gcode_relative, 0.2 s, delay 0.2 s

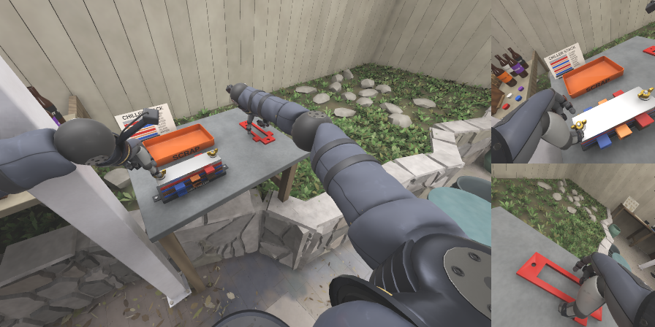R 737 -388 22, 9 0 -100, 16 -99 1, 46, tips 15 5 124, 15 88 125, 6 44 74, -10 40 66, -22 39 60. L 555 36 114, 5 -29 -96, -99 -16 0, 21, tips 15 -22 125, 16 -72 125, 6 -43 74, -10 -40 66, -22 -39 60. Base. Camera 124 -36 467, 66 -32 -69, -43 -90 0

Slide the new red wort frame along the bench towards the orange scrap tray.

T1 G91 G1 X0.0 Y-0.4 Z-2.4 A-0.2 B0.0 C-0.1 S44.9
T2 G91 G1 X0.0 Y0.0 Z0.0 A0.0 B0.0 C0.0 S21.1
